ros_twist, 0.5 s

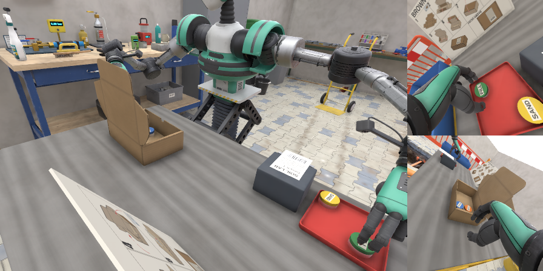R 499 -101 105, 10 28 -95, 34 89 30, 30, tips 15 24 124, 23 69 126, 6 69 125, -10 40 66, -21 39 59. L 416 727 56, -2 -1 -100, -100 -7 2, 60, tips 15 -9 125, 24 -85 126, 6 -84 125, -10 -40 66, -22 -39 60. Base. Camera 871 670 409, -64 -59 -49, -70 71 7

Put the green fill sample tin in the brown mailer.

right_twist: {linear: {x: 0.000, y: 0.000, z: 0.000}, angular: {x: 0.00, y: 0.00, z: 0.00}}
right_gripper: {position: 0.029}
right_thumb: {thumb_x: 0.000, thumb_y: 0.000, thumb_z: 0.000}
right_index: {index_x: 0.000, index_y: 0.000, index_z: 0.000}
right_middle: {middle_x: 0.000, middle_y: 0.000, middle_z: 0.000}
right_ring: {ring_x: 0.000, ring_y: 0.000, ring_z: 0.000}
right_little: {little_x: 0.000, little_y: 0.000, little_z: 0.000}
left_twist: {linear: {x: 0.001, y: 0.001, z: 0.000}, angular: {x: 0.00, y: -0.01, z: 0.01}}
left_gripper: {position: 0.061}
left_thumb: {thumb_x: 0.000, thumb_y: 0.000, thumb_z: 0.000}
left_index: {index_x: 0.000, index_y: 0.000, index_z: 0.000}
left_middle: {middle_x: 0.000, middle_y: 0.000, middle_z: 0.000}
left_ring: {ring_x: 0.000, ring_y: 0.000, ring_z: 0.000}
left_little: {little_x: 0.000, little_y: 0.000, little_z: 0.000}
cmd_vel: {linear: {x: 0.000, y: 0.000}, angular: {z: 0.000}}
